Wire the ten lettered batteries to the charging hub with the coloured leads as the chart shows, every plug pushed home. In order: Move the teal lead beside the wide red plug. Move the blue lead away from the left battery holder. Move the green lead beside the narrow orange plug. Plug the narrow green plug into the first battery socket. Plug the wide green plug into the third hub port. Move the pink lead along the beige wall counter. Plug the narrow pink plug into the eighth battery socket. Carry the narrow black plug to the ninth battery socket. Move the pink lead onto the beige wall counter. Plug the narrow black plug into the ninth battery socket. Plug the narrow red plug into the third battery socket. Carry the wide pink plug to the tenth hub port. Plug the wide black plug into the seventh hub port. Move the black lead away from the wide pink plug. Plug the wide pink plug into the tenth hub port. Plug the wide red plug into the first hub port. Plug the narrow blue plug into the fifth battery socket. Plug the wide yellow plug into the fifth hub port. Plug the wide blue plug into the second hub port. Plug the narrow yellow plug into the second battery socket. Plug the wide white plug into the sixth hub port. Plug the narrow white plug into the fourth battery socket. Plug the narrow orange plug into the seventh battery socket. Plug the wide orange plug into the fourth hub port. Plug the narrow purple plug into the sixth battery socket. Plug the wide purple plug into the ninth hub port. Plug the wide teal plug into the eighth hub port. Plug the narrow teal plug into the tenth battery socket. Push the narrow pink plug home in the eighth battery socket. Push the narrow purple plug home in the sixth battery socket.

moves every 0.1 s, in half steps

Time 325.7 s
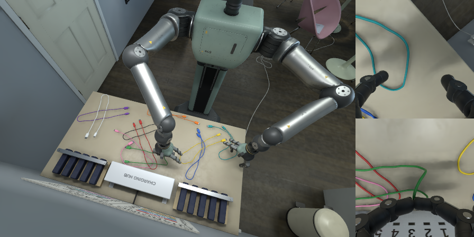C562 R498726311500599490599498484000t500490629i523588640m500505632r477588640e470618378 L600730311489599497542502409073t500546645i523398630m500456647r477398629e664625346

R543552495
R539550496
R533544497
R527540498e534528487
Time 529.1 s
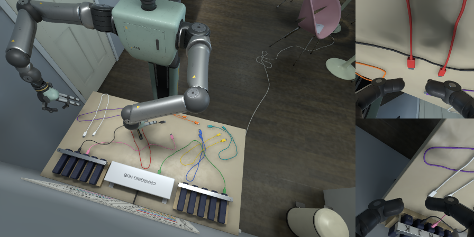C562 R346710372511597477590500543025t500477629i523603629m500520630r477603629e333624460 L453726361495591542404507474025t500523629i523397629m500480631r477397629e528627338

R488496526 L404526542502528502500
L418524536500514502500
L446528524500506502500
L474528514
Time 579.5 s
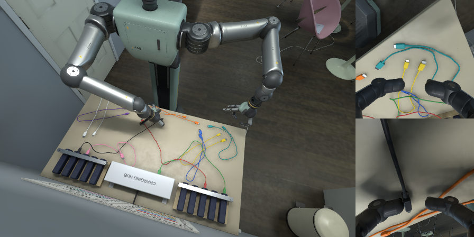C562 R487742377531590530441494580025t500477629i523603629m500520630r477603629e401638372 L600710359480597486558500419024t500522629i523398629m500480630r477399631e619620440

R500498502
hold
R500498500t500501500m500499500
R505500495t500505500m500496500
R508500489
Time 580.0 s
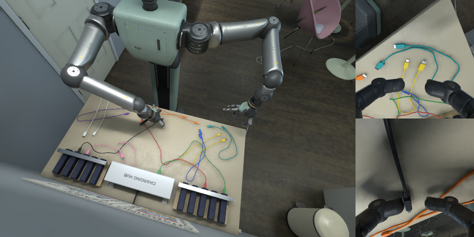C562 R487742376531590530441494580024t500478629i523603629m500519630r477603629e402639372 L600710359480597486558500419024t500522629i523398629m500480630r477399631e619620440

R505500493m500496500
Rt500503500m500496500
Rt500503500m500496500
Rt500503500m500496500
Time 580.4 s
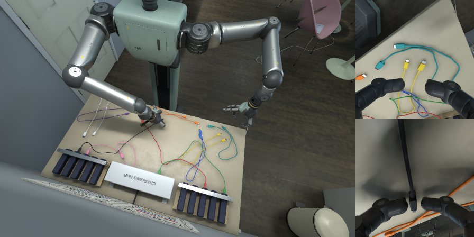C562 R488742375531590530441493580014t500483629i523603629m500515630r477603629e403639372 L600710359480597486558500419024t500522629i523398629m500480630r477399631e619620440

Rt500504500m500496501
Rt500504500m500496501
Rt500504500m500495500
Rt500504500m500495500
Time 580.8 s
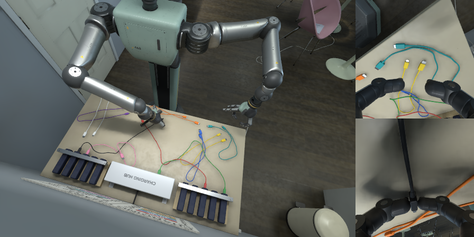C562 R488742375531590530441493580007t500486629i523603629m500511631r477603629e403639372 L600710359480597486558500419024t500522629i523398629m500480630r477399631e619620440

Rt500502498i500499501m500495497
Rt500509493i500496503m500485489r500497503
Rt500515489i500494505m500476481r500494505
Rt500516488i500494505m500475480r500494505
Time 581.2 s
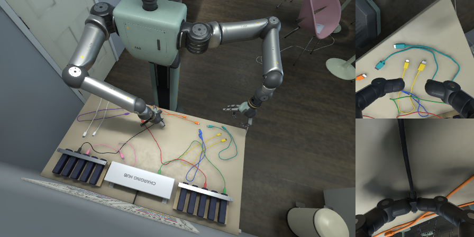C562 R488742375531590530441493580004t500487628i523599632m500509630r477600631e403639372 L600710359480597486558500419024t500522629i523398629m500480630r477399631e619620440

Rt500517488i500494505m500474480r500494505
R500498502i500494505r500494505
R500496502i500494505r500494505
Ri500493505r500494504
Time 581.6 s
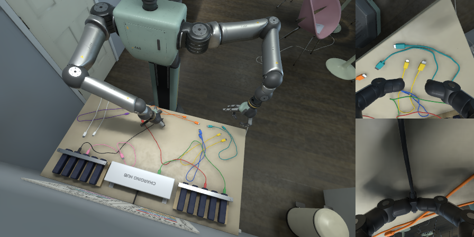C562 R488742375530590530441493580003t500488629i523595636m500509630r477593637e403638372 L600710359480597486558500419024t500522629i523398629m500480630r477399631e619620440

R500496502
R500496502r500497502
R500496502i500495503r500495503
hold
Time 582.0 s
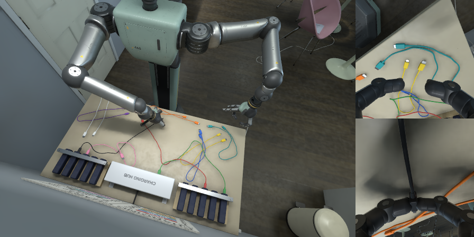C562 R488741375530590530441493580003t500488629i523591638m500509630r477589640e403638372 L600710359480597486558500419024t500522629i523398629m500480630r477399631e619620440

Ri500495503r500497502
Ri500494504r500497501
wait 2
Ri500512491r500514490
Ri500515488r500517489
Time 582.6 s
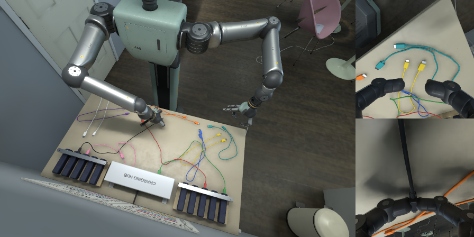C562 R488741375530590530441493580003t500488629i523590639m500509630r477585641e403638372 L600710359480597486558500419024t500522629i523398629m500480630r477399631e619620440

Ri500515487r500516488
Ri500511490r500511491
Ri500503497
Ri500501499r500506495
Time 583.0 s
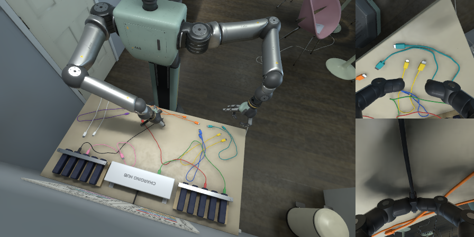C562 R488741375531590530441493580003t500488629i523605627m500509630r477600632e403638372 L600710359480597486558500419024t500522629i523398629m500480630r477399631e619620440

Ri500498501
hold
hold
R499486504
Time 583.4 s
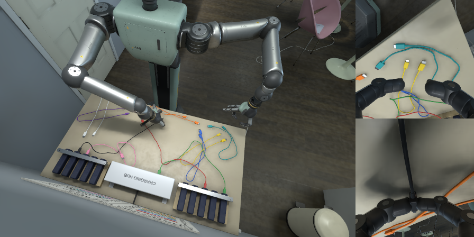C562 R488741375531590530441493580003t500488629i523602629m500509630r477605627e403638372 L600710359480597486558500419024t500522629i523398629m500480630r477399631e619620440

R501476504
R507474507
R515478510
R520482513
